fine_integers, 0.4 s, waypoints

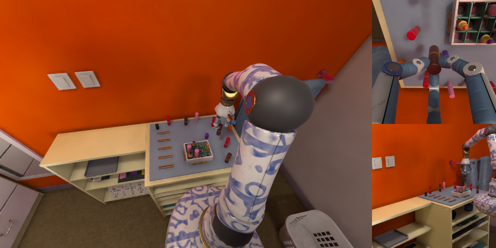R 464 -126 1025, 1 -1 -100, 51 86 0, 17, tips 0 -16 146, 14 8 146, -15 9 146. Base. Camera 19 137 1551, 67 -12 -73, -18 -98 0
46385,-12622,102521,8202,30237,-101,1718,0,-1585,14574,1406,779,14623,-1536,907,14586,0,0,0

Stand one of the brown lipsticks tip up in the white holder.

45778,-399,103283,8204,30292,-18,319,0,-558,14073,8,-12,13881,-231,104,13883,-7,-11,-1
